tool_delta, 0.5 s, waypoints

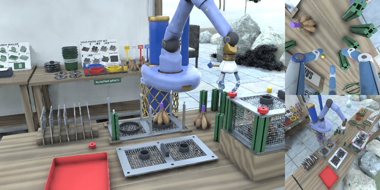R 417 408 1244, -1 100 1, 82 1 58, 56, tips 0 -36 147, 31 18 147, -31 18 147. Base. Camera 584, -1 33 94, 100 3 0

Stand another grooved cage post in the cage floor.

R460581510500499499501t500500500i501500500m500500500
